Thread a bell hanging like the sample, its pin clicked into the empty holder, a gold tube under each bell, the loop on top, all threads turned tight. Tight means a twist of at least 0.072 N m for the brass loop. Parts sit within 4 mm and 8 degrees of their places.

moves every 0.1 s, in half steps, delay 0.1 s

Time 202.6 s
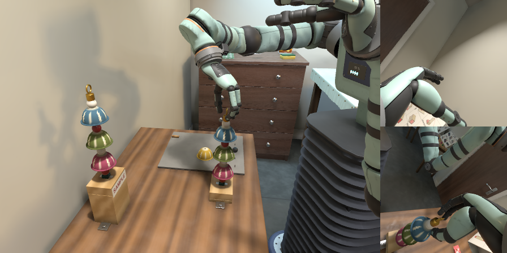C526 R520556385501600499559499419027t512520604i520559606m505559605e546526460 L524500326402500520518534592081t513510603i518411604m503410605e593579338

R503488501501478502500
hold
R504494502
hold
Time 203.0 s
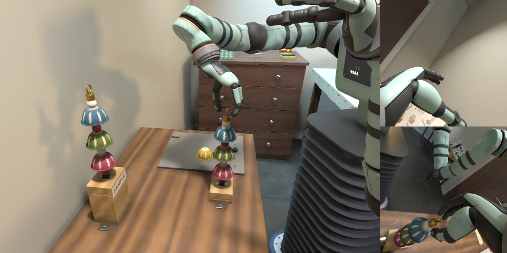C526 R520555385500600500566499425027t512520604i520559606m505559605e548524456 L525500326402499520518534592081t513510603i518411604m503410605e593579338

hold
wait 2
R502498503
R500498504
hold
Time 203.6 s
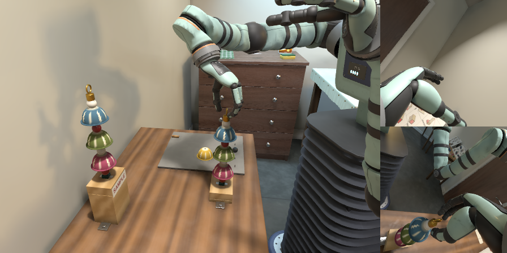C526 R519555385500600500566500425027t512520604i520559606m505559605e548524455 L525500326402499520518534592081t513510603i518411604m503410605e593579338

hold
hold
R505498501500502500500t500504501i500495500m500495500
R506498503500504500500i500494500
Ri500494500m500495500
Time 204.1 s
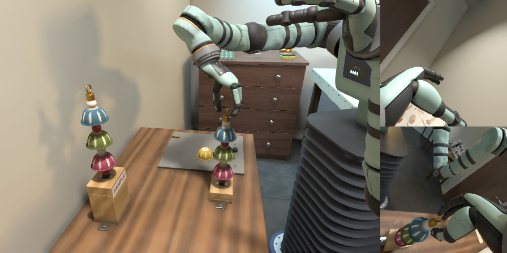C526 R520555385500600500565500424021t512522605i520556606m505556606e548525456 L525500326402499520518534592081t513510603i518411604m503410605e593579338

R504496502t500505500i500493500m500494500
Rt500506500i500494500m500495500
Rt500506500i500493500m500494500
Rt500506500i500493500m500494500
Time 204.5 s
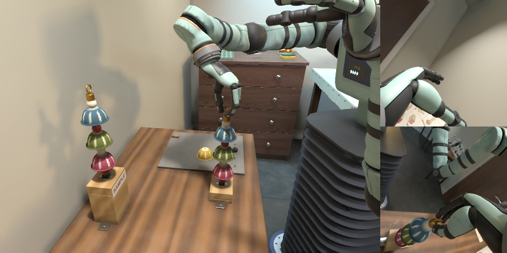C526 R520555385500600500565500424009t513527605i520548606m505550606e547525456 L525500326402499520518534592081t513510603i518411604m503410605e593579338

Rt500506499i500493499m500494499
Rt500506499m500494499
Rt500506499
Rt500504500
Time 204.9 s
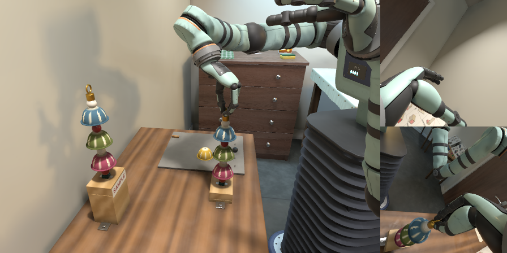C526 R520555385500600500565500424000t513533604i520542605m505543605e547525456 L524500326402499520518534592081t513510603i518411604m503410605e593579338

R504498502500502500500t500504498i499498499m500499499
R504498502500506500500t501511495i498494497m500496497
R502498503500514500500t502518491i497490496m499492495
R503498505500530500500t503518492
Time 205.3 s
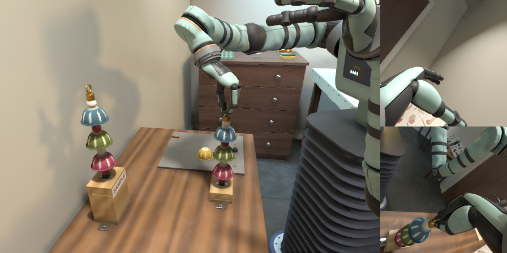C526 R520556385500600500561500420000t512537603i520541605m505540603e547525458 L524500326402499520518534592081t513510603i518411604m503410605e593579338

R501496506500546500500t502512495i497492497m500496499
R501496506500560500500t503513494m501497498
R501496506498572501500t503515493i495490495m501496498
R502496508498576501500t503517491i496488494m500495497
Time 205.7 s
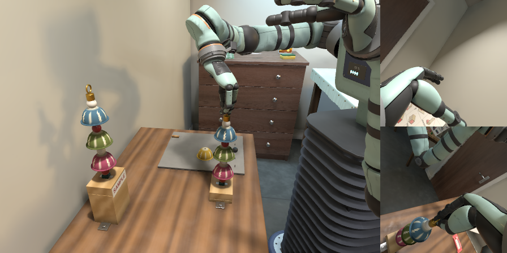C526 R520556386500600501521501402000t513538603i519542605m505538602e544528471 L524500326402499520518534592081t513510603i518411604m503410605e593579338

R504496507500578500500t502520489i496485492m499494496
R503498505500578500500t502523487
R502498503498576501500t502524487i498485493m499494496
R504496502498576501500
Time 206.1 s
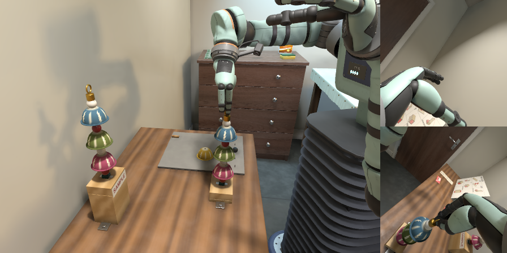C526 R520556387500600500463500407000t513539602i520540605m504536601e543522480 L525500326402499520518534592081t513510603i518411604m503410605e594579338

R505496504500578500500
R505496504500578500500t504522487i496487493
R504496502500578500500
R504496502502580499500
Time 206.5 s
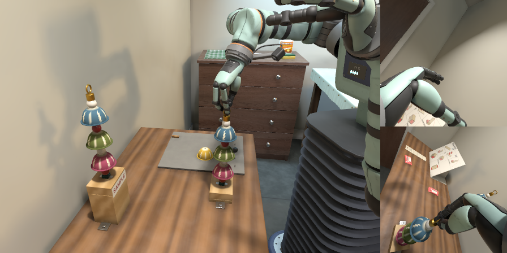C526 R520556387500600500418500443000t513540602i519541605m504536601e544512476 L525500326402499520518534592081t513510603i518411604m503410605e593579338

R505496501502578499500
R505498501500578500500
R505498501500578500500
R505498501503574501500
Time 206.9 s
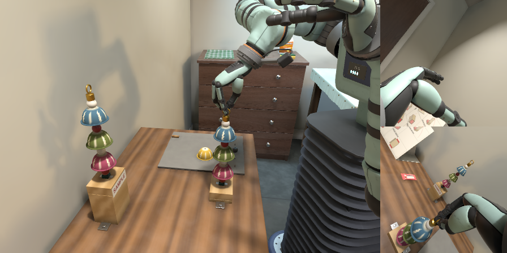C526 R520556387500600499400500498000t513540602i520541605m504536601e548503463 L525500326402499520518534592081t513510603i518411604m503410605e593579338

R505498501504566500500
R505498501502548499500
R504498502502528499500
R502498503502512499500
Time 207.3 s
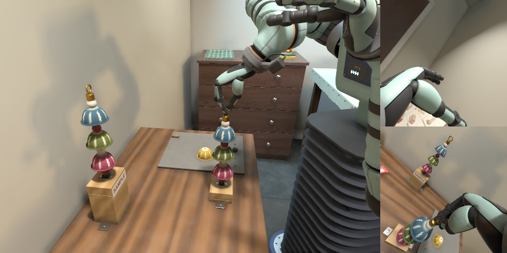C526 R521556387499600499406500534000t513540602i520541605m504536601e553498453 L525500326402499520518534592081t513510603i518411604m503410605e593579338

hold
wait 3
Rt504521488
Rt502512493i498493496m500500499
Rt501494500i500507500m501513503
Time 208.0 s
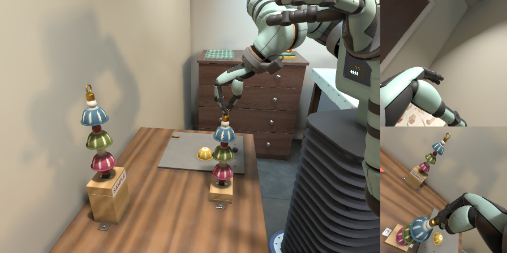C526 R521556387499600500406499535000t513540602i520541605m504536601e553498452 L525500326402499520518534592081t513510603i518411604m503410605e593579338

Rt500480503i500515501m501518504
Rt500477503i499518500
Rt500477503i499516500m501516503
Rt500489501i499514499
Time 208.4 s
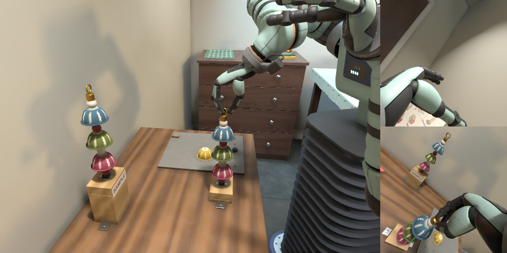C526 R521556387500600500406500535017t513524604i520555605m505553605e553498452 L525500326402499520518534592081t513510603i518411604m503410605e593579338

Rt500497500i500505500
Rt500501500i500500501
Ri501497501
hold
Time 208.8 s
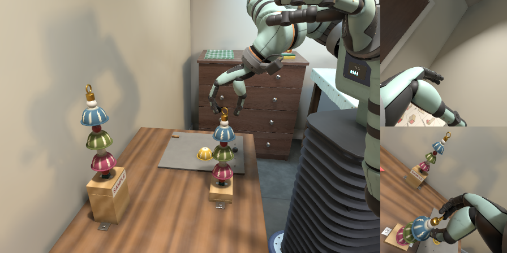C526 R521556387500600500406500535030t513518604i520562605m505559605e553498452 L525500326402499520518534592081t513510603i518411604m503410605e593579338

Ri500498500
Ri500499500
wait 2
R502496503500490500500t500501500i500499500
R500494504500476500500
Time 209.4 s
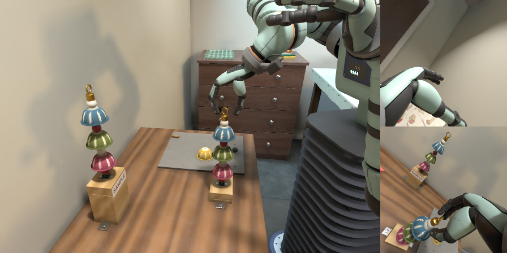C526 R521556387500600500406500534028t513519604i520560605m505559605e552498453 L525500326402499520518534592081t513510603i518411604m503410605e593579338

R500496504499454498500
R499496505499436498500
R497496506498440501500
R499496505498450501500
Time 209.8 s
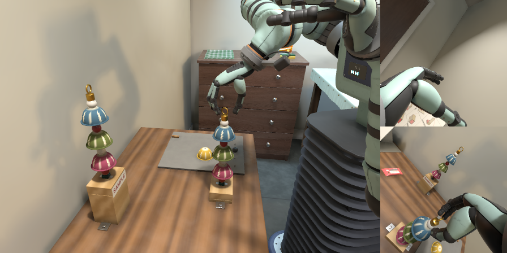C526 R520556387500600500400500498027t513519604i520559605m506559605e547503464 L525500326402499520518534592081t513510603i518411604m503410605e593579338

R500496504500466500500
R499494503500480500500
hold
hold
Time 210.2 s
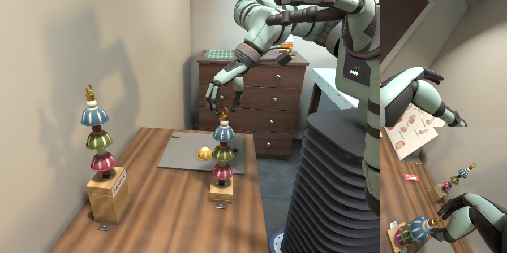C526 R519555388500600500403500475027t513519604i520559605m506559605e546506469 L525500326402499520518534592081t513510603i518411604m503410605e593579338

hold
Rt500502500i500497500m500497500
Rt500504500i500495500m500495500
R504498502t500504500i500495500
Rt500504500i500494500m500495500
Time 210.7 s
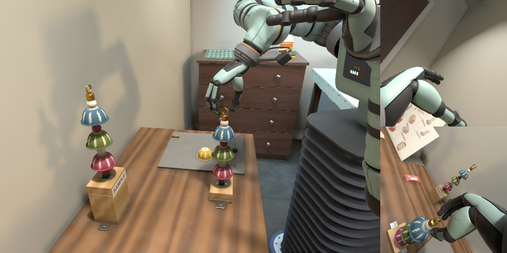C526 R520555388500600500403500475022t513522604i520556605m506556605e546506469 L524500326402499520518534592081t513510603i518411604m503410605e593579338

Rt500504500i500494500m500495500
Ri500494500m500495500
Rt500504500i500494500m500495500
Rt500504500i500494500m500495500
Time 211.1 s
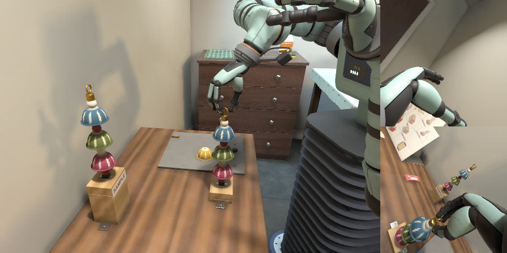C526 R520555388500600500403500475012t513526604i520549606m506551605e546506469 L525500326402499520518534592081t513510603i518411604m503410605e593579338

Rt500504500i500494500m500495500
Rt500504500i500495499m500495500
Rt500504500m500494500
Rt500504500m500496500
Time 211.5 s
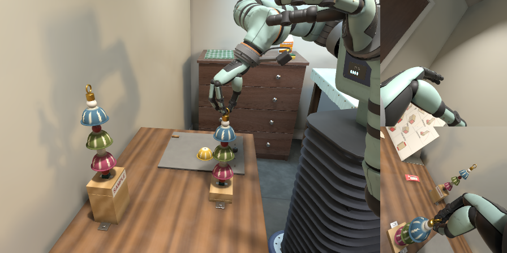C526 R520555388500600500403500475001t513530604i520543606m506545606e546506469 L525500326402499520518534592081t513510603i518411604m503410605e593579338

Rt500504500
R501498502t500505500
R501498502500506500500t500505498i499499499m500497498
R504498502500512500500t502516493i497493497m499491495
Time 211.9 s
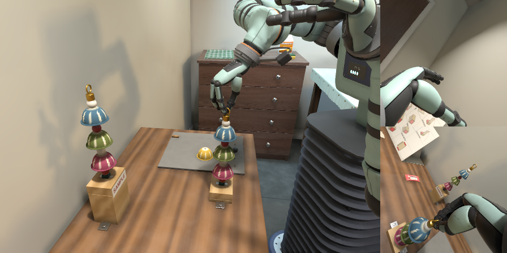C526 R519555388500600500403500476000t513534605i520542605m506542606e546506468 L525500326402499520518534592081t513510603i518411604m503410605e593579338

R505498501500526500500t503526486i496487494m498486492
R504498500500542500500t504527483i496485492m498488492
R504498500500556500500t504527484i496485492m498488492
R504498500501564502500i497486493
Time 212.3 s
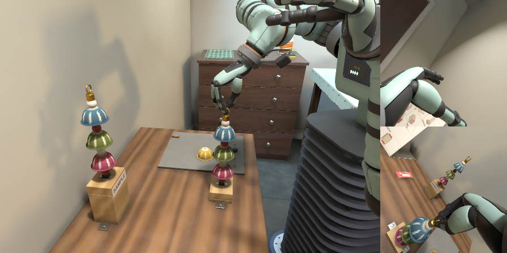C526 R520556388501600500400501501000t512537603i518540604m505538603e549501461 L524500326402499520518534592081t513510603i518411604m503410605e593579338

R506498499501566502500
R506498499500558500500
R504498500500542500500
R503498501502524499500
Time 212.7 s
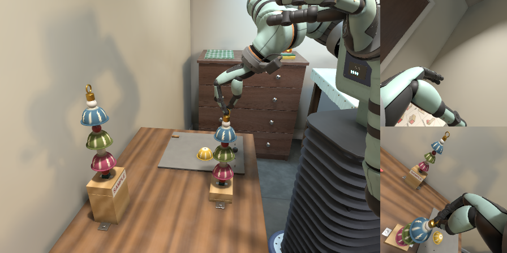C526 R521556387500600499410500544000t512537603i520539604m505538603e555497449 L525500326402499520518534592081t513510603i518411604m503410605e593579338

R504498502502512499500
hold
hold
Ri496488494m499489493
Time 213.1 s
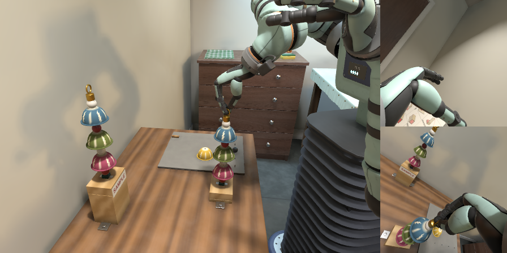C526 R521556387500600500414500551000t512537603i520539604m504538603e556497447 L524500326402499520518534592081t513510603i518411604m503410605e593579338

Rt504517491i498495497m500496497
Rt502498499i500508501m501511501
Rt501484501i501516501m501521503
Rt500479502i501517501m500519502
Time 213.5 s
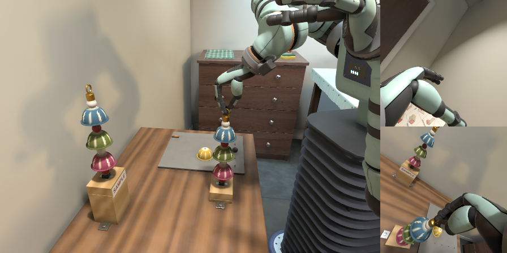C526 R521556387500600500414500551000t512536602i520545605m506545603e556497447 L525500326402499520518534592081t513510603i518411604m503410605e593579338

Rt501477502i500517500m500515502
Rt501489501i499514499
Rt500498500i499505500
R502496503i499500500
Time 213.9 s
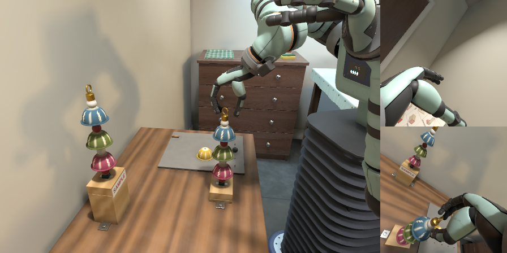C526 R521556387500600500414500552032t513517604i520563605m506560605e556497447 L524500326402500520518534592081t513510603i518411604m503410605e593579338

Ri500497501
hold
hold
R501502502i500499500
R501506502t500504499i500498499m500497499
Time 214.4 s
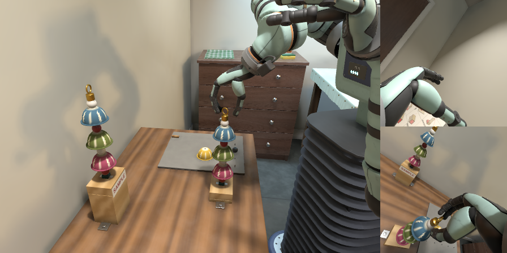C526 R521556387500600500414500552029t513518604i520560606m506560605e556497447 L525500326402499520518534592081t513510603i518411604m503410605e593579338

R502506503t500501500i500497500m500498500
R502506503t500501500i500498500m500499500
R499506503t500504500i500497500m500498500
R499506503t500501500i500499500m500499500
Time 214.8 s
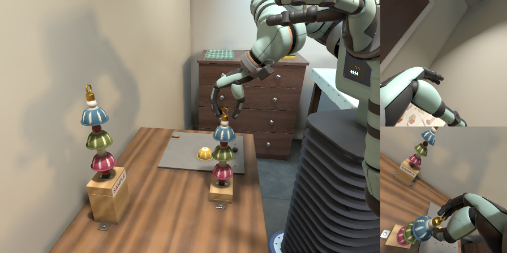C526 R520558387500600500414500552025t513520604i520558605m506558605e555498447 L525500326402499520518534592081t513510603i518411604m503410605e593579338

Rt500501500i500498500
R504500502i500501500
Rt500501500i500498500m500498500
Rt500503500i500495500m500495500
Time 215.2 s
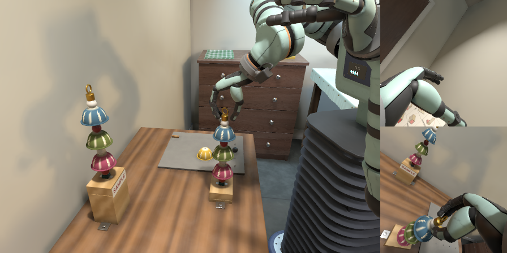C526 R520559387500600500414500552023t513522604i520556605m506557605e555499447 L525500326402499520518534592081t513510603i518411604m503410605e593579338

Rt500504500i500495500
Ri500495500m500495500
Rt500503500i500495500m500495500
Rt500503500i500495500m500495500
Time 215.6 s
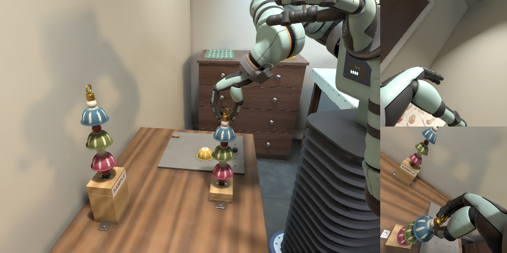C526 R520559387500600500414500552014t513525604i520551605m506552605e555499447 L525500326402499520518534592081t513510603i518411604m503410605e593579338

Rm500495500
Rt500498500i500500499m500495500
Rm500495500
Rt500503499i499497499m500499499
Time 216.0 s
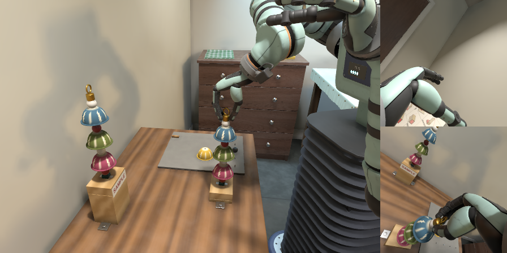C526 R520559387500600500414500552011t513524604i520549605m506547606e555499447 L525500326402499520518534592081t513510603i518411604m503410605e593579338

Rt501509498i499495499m500499498
Rt500508499m500500499
Rt500505499i500497499
Rt500505499i500496499
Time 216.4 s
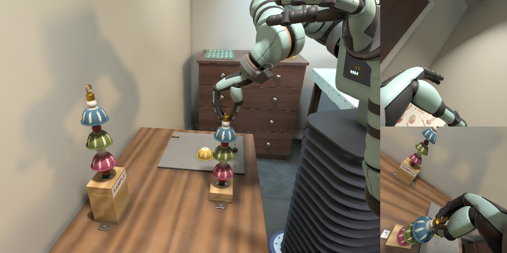C526 R520559387500600500414500552009t513526604i521549605m506546605e555499447 L525500326402499520518534592081t513510603i518411604m503410605e593579338

Rt501506499m499498499
Ri499495499
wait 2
Rt500506498
R499498503t500507498
Ri499494498
Rt500505499i499496499
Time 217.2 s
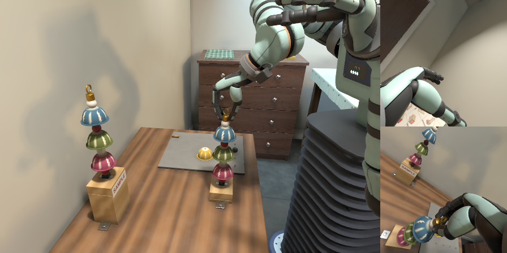C526 R520559387500600500414500552008t513526604i521548606m505546605e555499447 L525500326402499520518534592081t513510603i518411604m503410605e593579338

Rt500502500i500499500m500499500
Rt500499500i500501500m500501500
Rt500499500i500501500m500502500
Rt500498500i500502500m500503500
R501496502t500497500i500503500m500503500
Rt500494499i500507499m500508500
R502496503t500494499i499509499m500510500
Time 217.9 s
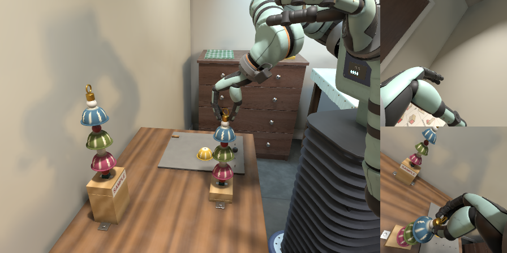C526 R520559387500600500414500552016t512522605i521552606m505550605e555499446 L524500326402499520518534592081t513510603i518411604m503410605e593579338

Rt500497500i499507500
Rm500505501
Ri500501500
hold
Rt500501500
